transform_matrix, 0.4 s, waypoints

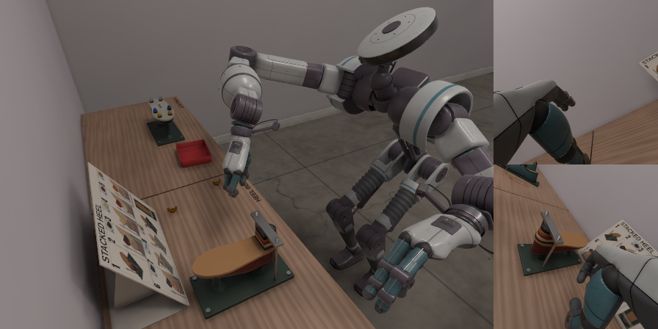R 777 40 155, 3 0 -100, 78 63 2, 19, tips 24 31 133, 25 85 135, 9 55 92. L 743 562 280, 62 9 -78, -77 -11 -62, 119, tips 21 14 152, 30 -130 154, 6 -130 154. Base. Camera 1097 730 761, -38 -74 -56, -88 47 -3
right matrix: -0.631 0.775 0.030 0.777 0.775 0.631 -0.004 0.040 -0.022 0.021 -1.000 0.155; gripper: 0.019; thumb: 0.024 0.031 0.133; index: 0.025 0.085 0.135; middle: 0.009 0.055 0.092
left matrix: 0.146 -0.774 0.616 0.743 -0.989 -0.113 0.093 0.562 -0.002 -0.623 -0.782 0.280; gripper: 0.119; thumb: 0.021 0.014 0.152; index: 0.030 -0.130 0.154; middle: 0.006 -0.130 0.154
base: 0.000 0.000 0.000

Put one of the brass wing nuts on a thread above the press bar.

right matrix: -0.906 0.422 0.036 0.770 0.422 0.906 0.008 -0.063 -0.030 0.022 -0.999 0.114; index: 0.025 0.085 0.136; middle: 0.009 0.055 0.093
left matrix: 0.148 -0.775 0.614 0.743 -0.989 -0.113 0.095 0.562 -0.004 -0.621 -0.783 0.280; thumb: 0.021 0.013 0.152
